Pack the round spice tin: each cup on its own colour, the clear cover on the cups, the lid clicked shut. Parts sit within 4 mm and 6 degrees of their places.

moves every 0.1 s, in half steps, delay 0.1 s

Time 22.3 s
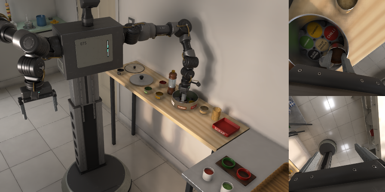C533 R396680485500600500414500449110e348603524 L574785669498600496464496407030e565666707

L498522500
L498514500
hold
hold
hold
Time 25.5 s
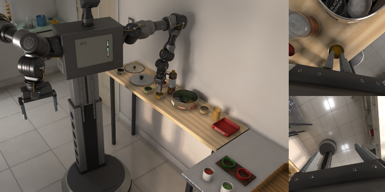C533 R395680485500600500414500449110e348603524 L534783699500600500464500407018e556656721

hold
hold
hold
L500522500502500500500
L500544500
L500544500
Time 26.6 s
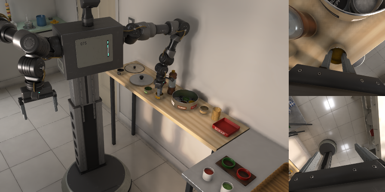C533 R395680485500600500414500449110e348603524 L534790700500600500464500407031e561664714

hold
hold
hold
hold
L500456498
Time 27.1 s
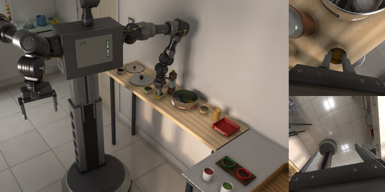C533 R395680485500600500414500449110e348603524 L534790700500600500464500407031e561664714

L503412494e466412549
L523398477e464404547
L542420456
L569444442
L588462446
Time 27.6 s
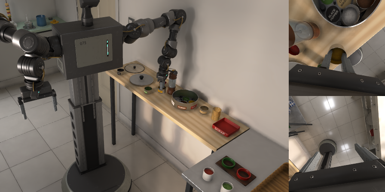C533 R395680485500600500414500449110e348603524 L541772693500600500464500407031e554647723

L602478460
L607488473
L605494486
L606498490
L608500493
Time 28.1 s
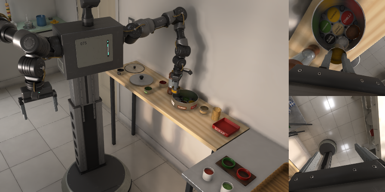C533 R396680485500600500414500449110e348603524 L567768687500600500464500407031e556648721

L608504493
L598508495
L584510495
L562510496
L544506498
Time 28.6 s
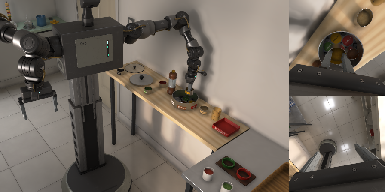C533 R396680485500600500414500449110e348603524 L589770686500600500464500407031e560654716

L528504498
L516502498
L508502499
hold
hold
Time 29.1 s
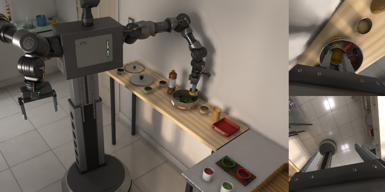C533 R396680485500600500414500449110e348603524 L593771686500600500464500407031e561656714

hold
hold
hold
L498498500
L498498502
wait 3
L502530500
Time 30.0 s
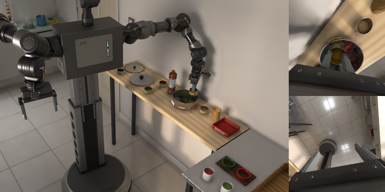C533 R395680485500600500414500449110e348603524 L593771686500600500464500407031e561656714

L504558499
L504574499
L504568499
L502554500
L500538500
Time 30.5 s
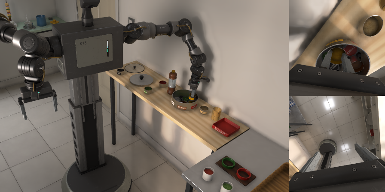C533 R396680485500600500414500449110e348603524 L594785686500600500464500407031e564666708

L498522500
L498514500500500500500
hold
hold
hold
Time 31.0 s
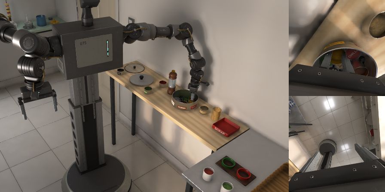C533 R395680485500600500414500449110e348603524 L594789686500600500464500407031e565668706

L502502500500500500490
L502502500500500500490
L502502500500500500490
L500500500500500500497
L498492500
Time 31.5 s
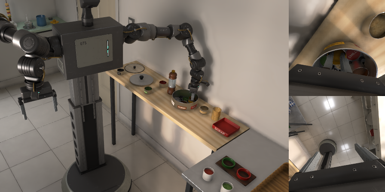C533 R396680485500600500414500449110e348603524 L594790686500600500464500407021e565668706

L500452500
L503414496
L518414465
L533448431
L546486405
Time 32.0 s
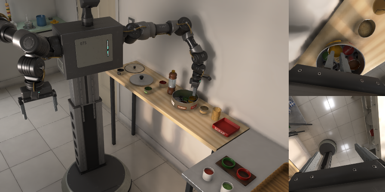C533 R395680485500600500414500449110e348603524 L597775680500600500464500407018e564662709

L551514402
L545530411
L537532426
L525526446e514534440
L517520463
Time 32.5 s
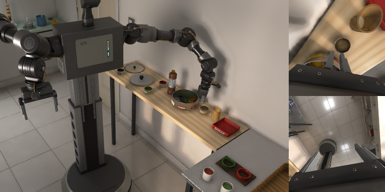C533 R396680485500600500414500449110e348603524 L608781661499600500464500407018e570675692

L513512476
L508510487
L505504495
hold
hold
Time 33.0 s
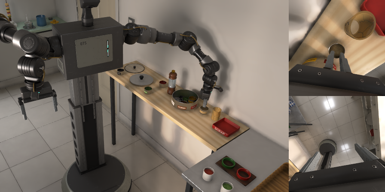C533 R396680485500600500414500449110e348603524 L610783657500600500464500407018e571677688

hold
L498522500
L500544500
L500546500
L502528500500502500516
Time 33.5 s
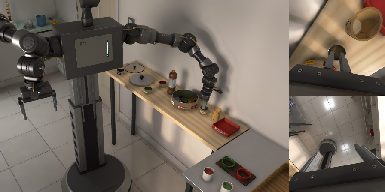C533 R395680485500600500414500449110e348603524 L610789657500600500464500407018e570681685

L500512502
L498504500
hold
hold
hold
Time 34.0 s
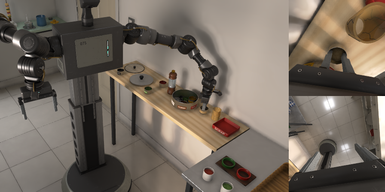C533 R395680485500600500414500449110e348603524 L610790657500600500463500407031e570682684

hold
hold
hold
L500454500
L498408502
L486386514
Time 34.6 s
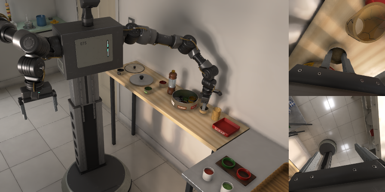C533 R396680485500600500414500449110e348603524 L610785657500600500463500407031e570677688

L464400531
L442426552
L426456566
L417484576
L417502574
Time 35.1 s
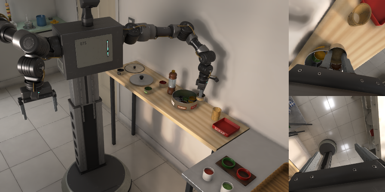C533 R395680485500600500414500449110e348603524 L598767667501600500463500407031e565662708

L424514567
L433516557
L449516541
L464512531e487490522
L478508519
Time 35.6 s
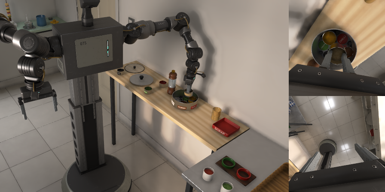C533 R395680485500600500414500449110e348603524 L581770681500600500463500407031e559654716

L487504512
hold
hold
hold
L500530500
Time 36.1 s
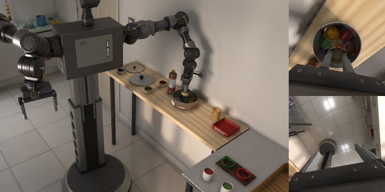C533 R395680485500600500414500449110e348603524 L579771683500600500463500407031e559654718

L500560500
L500574500
L502566502
L500552500
L498538500
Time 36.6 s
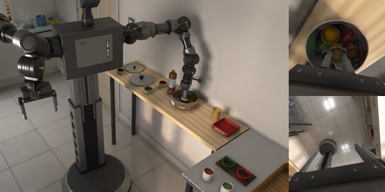C533 R396680485500600500414500449110e348603524 L579785683500600500463500407031e563663711

L498524500
L498514500
L500506500
hold
hold
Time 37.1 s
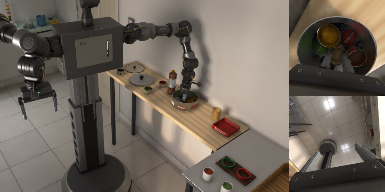C533 R395680485500600500414500449110e348603524 L579790683500600500463500407031e564665709

L500500500500500500490
L500500500500500500490
L500500500500500500490
hold
L500492500500500500497
L500454500
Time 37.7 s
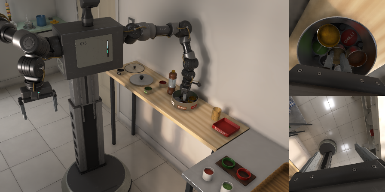C533 R395680485500600500414500449110e348603524 L579790683500600500463500407021e564665709

L496414499
L469406496
L438426492
L416454489
L409474486
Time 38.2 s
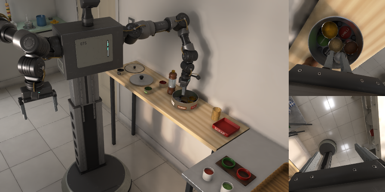C533 R395680485500600500414500449110e348603524 L571772682500600500463500407018e558653718

L405492485
L405502487
L414508487
L424510490
L440510492
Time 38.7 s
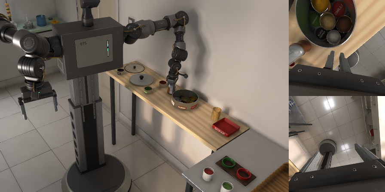C533 R395680485500600500414500449110e348603524 L549771678500600500463500407018e559654717

L457508494
L473506496
L486504498
hold
hold
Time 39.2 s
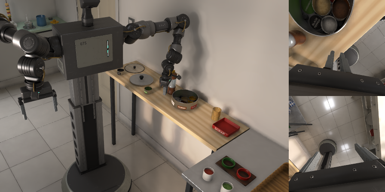C533 R396680485500600500414500449110e348603524 L541773677500600500463500407018e560657715

hold
B501500502
B502500509
B504500519
B506500530
R504500499 B508500539
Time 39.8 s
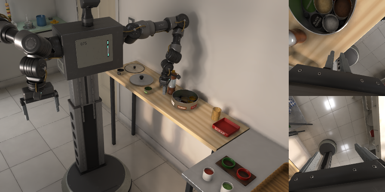C533 R401680483500600500416500447110e354603520 L540773680500600500466500406018e558657720

R506500499 L500500502 B509500548
L500500502 B511501556
L500500502500498500500 B512501564
B514501570
R502500502 B515501577
